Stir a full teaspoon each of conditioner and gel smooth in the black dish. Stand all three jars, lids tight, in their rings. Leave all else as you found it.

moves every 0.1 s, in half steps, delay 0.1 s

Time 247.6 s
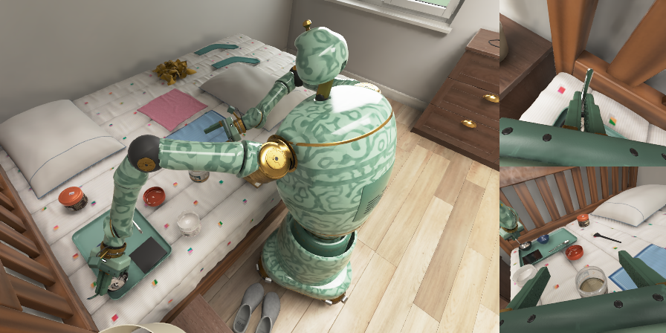C550 R455679438410531469468500595110e553643505 L386711302476570433406499533006e436612356

L526506520511444496500
L503500525502466498500
L478498518500492500500
L472498506500526500500
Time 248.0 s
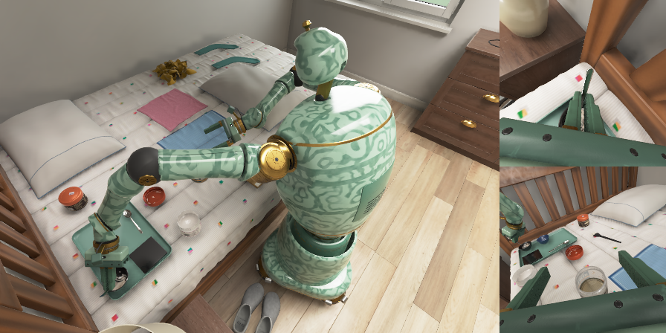C550 R455680438410531470468500595110e553643505 L389713306499575434400500501006e436616349

L479498502500560500500
L486498497500574502500e505458524
L490498492500570500500e506466522
L499494485494534501500e499488524
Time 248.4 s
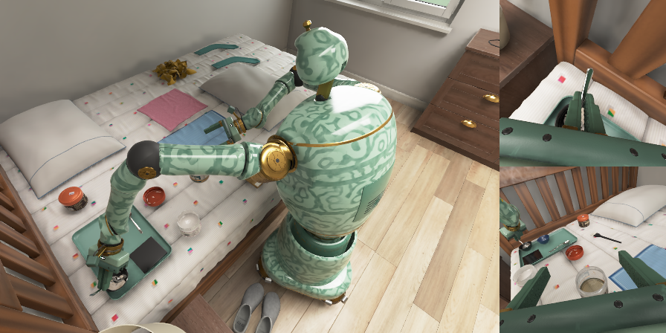C550 R455679438410531469468500595110e553643505 L384713305473575440409500541006e437612351

L515486479482478508500
L520478482468440514500
L518478494461432510500
L507486506470446506500
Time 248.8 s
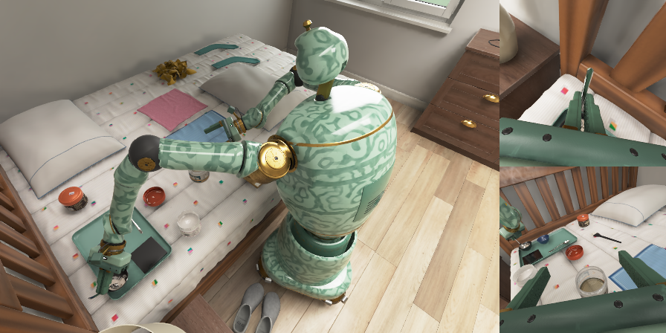C550 R455680438410531470468500595110e553643505 L387710302481563424403500524006e435614358

L495498505489466502500
L489502502502484498500
L492500498504494499500
hold
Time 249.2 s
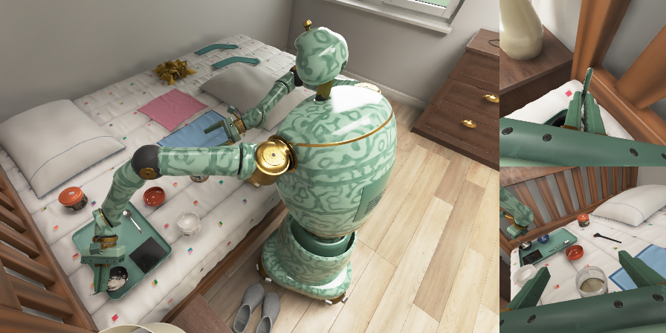C550 R455679438410531469468500595110e553643505 L385709302498556417400501502006e433624359

hold
hold
L487504501513520499500
L472510506525540497500e507460475
